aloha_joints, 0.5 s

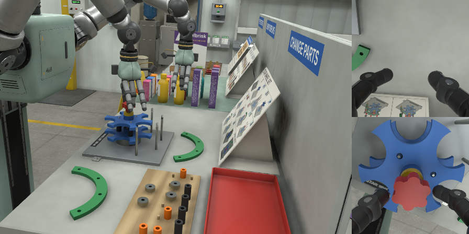R joints 145 5 -123 120 -39 35 -98, 387 7 158, -1 1 -100, 55 -83 -1, 51, tips 0 -34 144, 23 102 129, 0 34 146, -23 102 129. L joints 135 37 -131 101 -72 32 56, 539 267 174, 0 -1 -100, 0 100 -1, 41, tips 0 30 145, 23 -102 129, 0 -28 146, -23 -100 131. Torso joints 673. Base. Camera 704 -1021 495, -13 93 -34, 98 16 6
[2.356, 0.648, -2.293, 1.757, -1.260, 0.558, 0.976, 0.32, 0.000, 0.030, 0.145, 0.023, -0.102, 0.129, 0.000, -0.028, 0.146, -0.023, -0.100, 0.131, 2.533, 0.090, -2.146, 2.102, -0.681, 0.617, -1.713, 0.40, 0.000, -0.034, 0.144, 0.023, 0.102, 0.129, 0.000, 0.034, 0.146, -0.023, 0.102, 0.129, 0.673, 0.000, 0.000, 0.000]

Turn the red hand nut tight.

[2.357, 0.647, -2.293, 1.756, -1.262, 0.560, 0.976, 0.33, 0.000, 0.030, 0.145, 0.023, -0.102, 0.130, 0.000, -0.028, 0.146, -0.023, -0.104, 0.128, 2.608, 0.043, -2.228, 2.108, -0.548, 0.638, -2.465, 0.29, 0.000, -0.026, 0.145, 0.023, 0.102, 0.130, 0.000, 0.026, 0.146, -0.023, 0.102, 0.129, 0.672, 0.000, 0.000, 0.000]
